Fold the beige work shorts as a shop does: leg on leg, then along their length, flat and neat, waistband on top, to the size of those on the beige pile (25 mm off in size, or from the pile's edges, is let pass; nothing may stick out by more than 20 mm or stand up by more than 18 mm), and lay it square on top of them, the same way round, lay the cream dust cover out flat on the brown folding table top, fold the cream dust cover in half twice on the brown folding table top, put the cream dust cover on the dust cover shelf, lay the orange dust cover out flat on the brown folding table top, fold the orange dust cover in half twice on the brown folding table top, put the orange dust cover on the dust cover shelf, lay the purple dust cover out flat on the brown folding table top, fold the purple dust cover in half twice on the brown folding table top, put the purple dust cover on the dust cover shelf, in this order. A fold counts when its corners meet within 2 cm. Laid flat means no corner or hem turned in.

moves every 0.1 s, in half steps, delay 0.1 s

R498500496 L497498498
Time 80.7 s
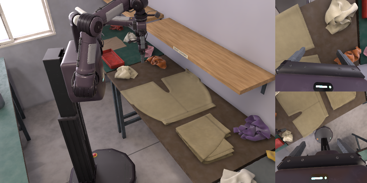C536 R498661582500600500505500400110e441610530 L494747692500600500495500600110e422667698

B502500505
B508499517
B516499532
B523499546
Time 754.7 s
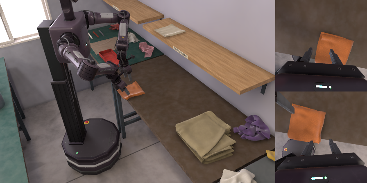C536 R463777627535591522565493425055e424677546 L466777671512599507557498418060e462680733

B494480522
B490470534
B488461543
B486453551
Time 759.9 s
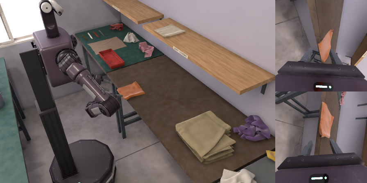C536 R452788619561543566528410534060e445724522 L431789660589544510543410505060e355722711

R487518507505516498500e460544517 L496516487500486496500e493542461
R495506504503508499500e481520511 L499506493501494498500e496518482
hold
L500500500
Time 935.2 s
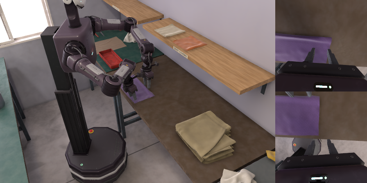C536 R476777611514598510557500418042e454695533 L501777642496600492548495413042e474685712

hold
R498506506500502504500 L502506496502500500500
R499514514498506506500e519496525 L507514490506502500500
R501520522497510510500e532488540 L513522481508504500500
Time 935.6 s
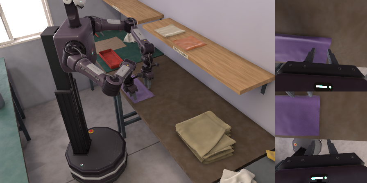C536 R476779613512599509555501417042e455695536 L502779641496600494548497412042e475686708

R503526526495512514500e535492548 L517526477508504498500
R504530528495514516500e533496552 L517530477510504497500
R504528528497514514500e525502549 L515528477510504497500
R503518520499510510500 L511520483508504498500
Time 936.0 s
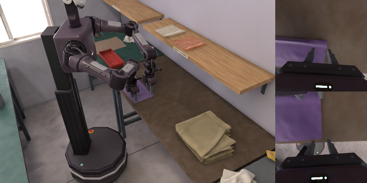C536 R478786619502600505546504411042e462694547 L506785636497600501545503411042e477688696

R501510512498506506500 L507510490506502498500
R498504506 L502504496
hold
hold
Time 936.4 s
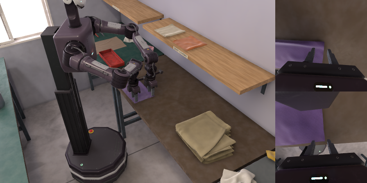C536 R478787620499600505544505410042e463695549 L507787634497600504544505410042e477689691

hold
R498504500 L500504502
R500510500 L502510502
R500518500 L500518504
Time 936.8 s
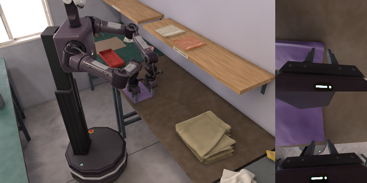C536 R478788620499600505544505410042e463695550 L508788635498600504544505410042e477689691

R498522500 L500522504
R498524500 L500524504
R498522500500500500500 L498522502
R498516500 L498516500
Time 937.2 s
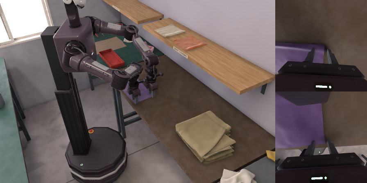C536 R478794620499600505544505410042e462698550 L508794635498600504544505410042e476692690

R498510500 L498510500
hold
L498506500
R498508500502500502496 L498506500500500502496
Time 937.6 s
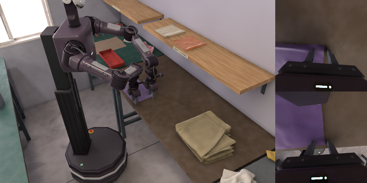C536 R478794620499600504544504410042e462698551 L508794635498600504544504410042e476693690

hold
R498508502502500500492 L498506502500500500492
R496508506 L494506506502500502500
R493508510502500502495 L493506512502500502495
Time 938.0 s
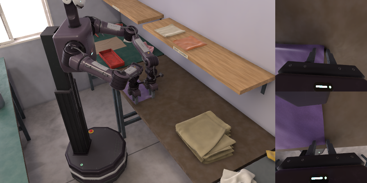C536 R478794620499600504544504410035e462698551 L508794635498600503544504410035e476693690

R491508515 L491506515
R489508515502500502493 L491506517502500502495
R489508515504500502500 L491506517
R493508510504500502496 L493506514504500502495
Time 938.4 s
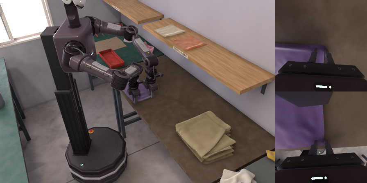C536 R478794621499600505544505410024e463699551 L507794636498600504544504410026e476693691

R491508513 L493506514
R491508513504500502493 L493506512504500504494
R489508515 L493506514
R489508515504500504493 L493506514504500502494
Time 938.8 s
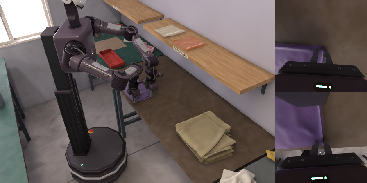C536 R477794622498600506544506410018e462699551 L507794637497600505543506410018e476693691

R489508517506500504500 L491506517506500502500
R489508513506500504494 L493506514504500504495
R489508515 L493506512504500504500
R491508511502498502497 L493506512502500502497
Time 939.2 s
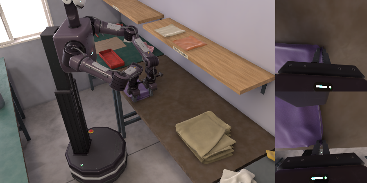C536 R477794623497600509543509410009e462699551 L507794638495600508543509410009e476692690

R491506511 L493504512500500500500
R492504508498500500500 L495504510498500498500
R494502506496500498500 L496502508496500498500
R496502504496500498500 L496502506496500498500
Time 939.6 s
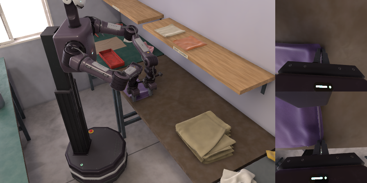C536 R476794624498600507544508411004e462700552 L506794639496600506543507410005e476692693

R496502502496500498500 L498502504496498498500
R496502500
R496502500498500500500
R496500500 L498500504
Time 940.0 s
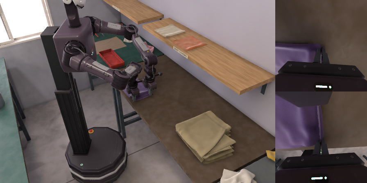C536 R476794624499600505544505410004e463700553 L506794639497600504544505410004e476692694

R496496502 L498496504
R496490502 L498490506
R494482504500500500495 L496482508
R494478506498500498500 L494478508498500498495
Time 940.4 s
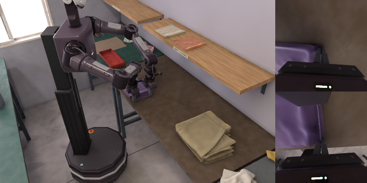C536 R476792625499600505544505410003e463699553 L506792640497600504544505410003e476691696

R494480506496500496500 L494478506494500498500
R492482508496500494500e511484515 L494480508492500498500
R493482510494500492500e515478521 L493482510492500498500
R495484510493500490500e515480523 L493486510492500498500
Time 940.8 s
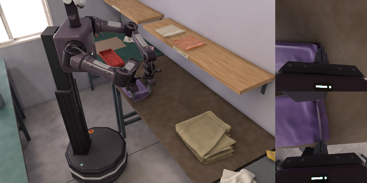C536 R475788627503600502544500410002e465696557 L505788642498600499544500410002e476689703

R494490506e511482519 L494490506492500500500
R496496502498500496500e507488512 L496494502
R496498500 L498498500498500500500
hold
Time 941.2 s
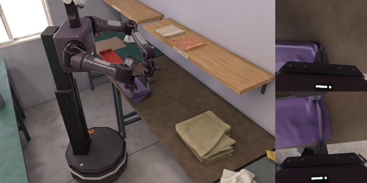C536 R474787628506600499544497410002e467693559 L504787643498600495544497410002e475689707

L498498500
hold
R498500498 L500500500
R500502496500500502500 L500502498502500500500
R502506494502500504500 L500506494504500500500
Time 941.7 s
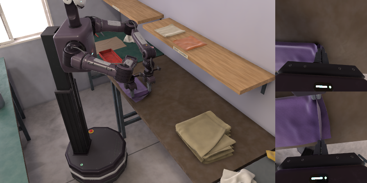C536 R474787627506600500544497410002e467693559 L505787643498600496544497410002e475689706

R502510492504500504500 L501510490506500500500
R502510492 L501512490
R502512492500500502500 L501512490502500498500
R502512492498500504500 L502512492502500498500
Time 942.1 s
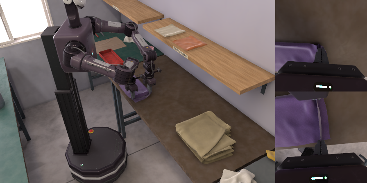C536 R475789626503600501544500410002e466694557 L505790640499600499544500410002e476691702

R502512494 L502512494
R502510494500500502500 L502510496500500498500
R502508496500500502500 L500506498
R500506498 L498504500
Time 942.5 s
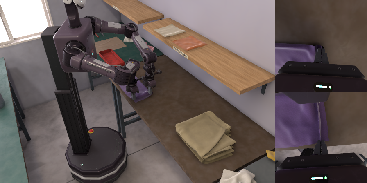C536 R476792624501600501544500410002e466695556 L506792639499600499544500410002e476692700

hold
R498498500498500500500
R498498500
hold
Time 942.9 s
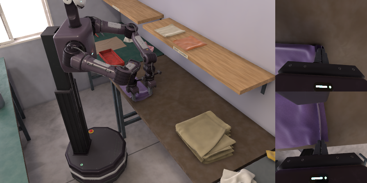C536 R476792624501600500544500410002e466695557 L506792639500600499544500410002e476692700

hold
R500500502
R502500504
R504500506
R506502508
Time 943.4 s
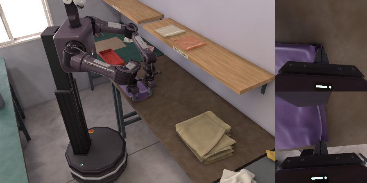C536 R476792625501600500544500410002e466695558 L506792639500600499544500410002e476692700

R504508506498500498500
R502510504496500498500
R500508502496500498500
R500504500496500498514
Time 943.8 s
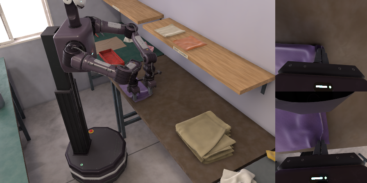C536 R478794626501600498544498410002e467696561 L506792639500600499544500410002e476692700

R500504500496500496507
R500504500494500494514
R500504498
R500504498498502500517
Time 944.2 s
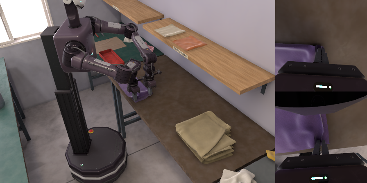C536 R478794626504600495544494411007e467696563 L506792639500600499544500410002e476692700

R502504494
R502504494500500500516
R500504492
R500504492
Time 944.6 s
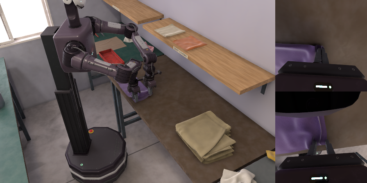C536 R479794625503600494544494410031e467696562 L506792639500600499544500410002e476692700

R501504490
R501504490
hold
R500504492
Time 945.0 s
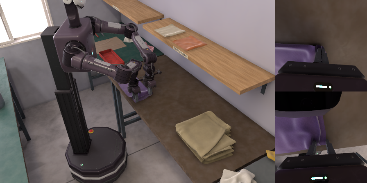C536 R479794624503600495544494410032e467695561 L506792640500600499544499410002e476692700

hold
hold
R500504494498500498497
R502504492498500498509
R501504490
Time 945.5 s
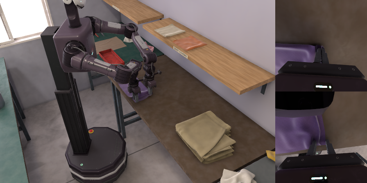C536 R479794623504600495544494410032e467695560 L506792640500600499544500410002e476692700

R501504488
R503504488
R503504488
hold
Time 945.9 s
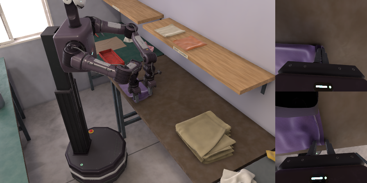C536 R480794622504600495544494410031e466695559 L506792640500600499544500410002e476692700

R502502492
hold
hold
R498500496
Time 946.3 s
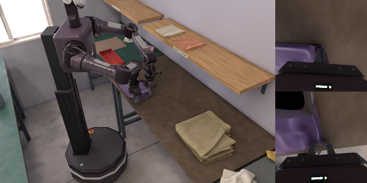C536 R481794621504600495544494410031e466695559 L506792640500600499544500410002e476692700

R498494498500500500500
R496490500502500502500
R494488506504500502500
R493490510506500504500e502490496
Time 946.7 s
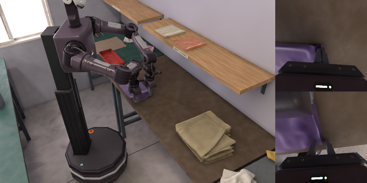C536 R480792621503600496544496410031e466694557 L506792639499600499544500410002e476692700

R491494513506500504500e500496496
R493496510504500502500e498504498
R494498506e500502500
R496500502502500500500
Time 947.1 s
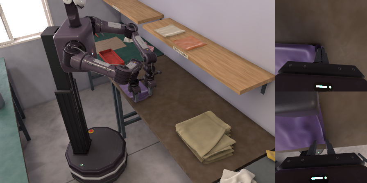C536 R479791624501600500544499410031e466694557 L506792639500600499544500410002e476692700

R498500502
hold
hold
R498500498
R500502498502500502500
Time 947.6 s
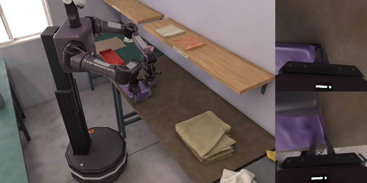C536 R479791624501600500544500410031e466694557 L506792639500600499544500410002e476692700

R500506498
R498508498502500500500
R494508502502500500500
R494506506502500502500
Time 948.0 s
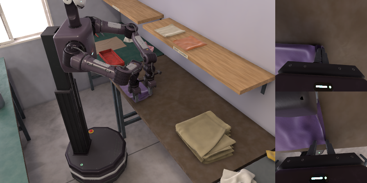C536 R479793624500600502544502410031e465695556 L506792639500600499544500410002e476692700

R496506506
R498508502
R498506500
R496508500502500500500
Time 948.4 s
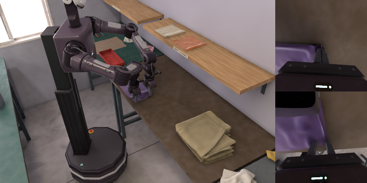C536 R479794624499600502544503410031e465696556 L506792639500600499544500410002e476692700

hold
R498508500500500500495
hold
hold
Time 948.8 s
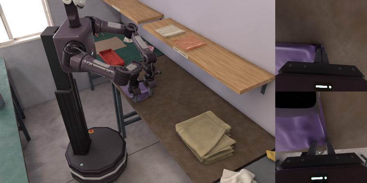C536 R479794624499600502544502410031e465696557 L506792639500600499544500410002e476692700

hold
hold
R496508502
R496508502502500500496
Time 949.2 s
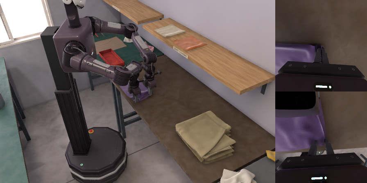C536 R479794624499600502544502410026e466696557 L506792639500600499544500410002e476692700

R494508504
R492508508504500502495
R493508510
R493508510
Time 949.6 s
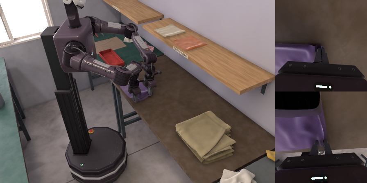C536 R478794625499600503544503410019e465696557 L506792639500600500544500410002e476692700

R491508511
R491508511
hold
R492508506504500502503
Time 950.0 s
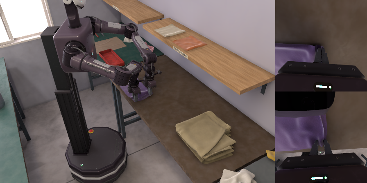C536 R478794626499600503544503410019e466696557 L506792639500600499544500410002e476692700

hold
hold
hold
R492508504502500500503
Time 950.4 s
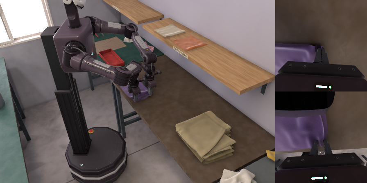C536 R478794626499600504544504410022e465696557 L506792639500600499544500410002e476692700

R494508502502500500496
hold
hold
R496508500502500502515
R498506498502500502514
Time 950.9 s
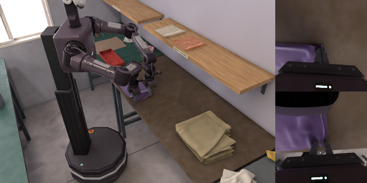C536 R478794626499600504544504410019e465696557 L506792639500600499544500410002e476692700

R498506496504500502500
R500506496
R500506492
R501508490
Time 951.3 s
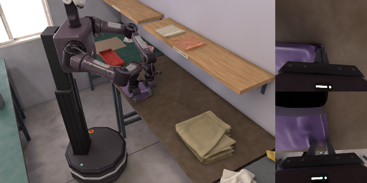C536 R478794626499600506544506411033e465696555 L506792640500600499544500410002e476692700

R499508490
R501508490498502500500
R500508492496502500500
R498508494494500498500
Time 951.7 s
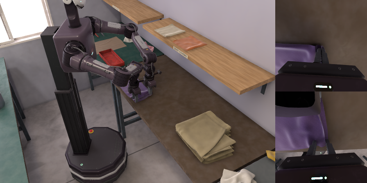C536 R478794625499600505544505410032e465696556 L506792640500600499544500410002e476692700

R498510496494500496500
R498510496494500498500
hold
hold
